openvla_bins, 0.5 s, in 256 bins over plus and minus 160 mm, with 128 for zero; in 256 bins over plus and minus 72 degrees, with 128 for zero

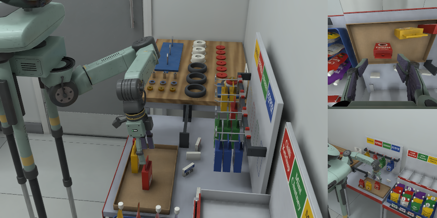R -64 150 1222, 17 85 49, 17 -52 84, 74. Base. Camera 918, 0 -85 -52

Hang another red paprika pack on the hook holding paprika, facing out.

127 162 151 128 129 128 157 128 128 128
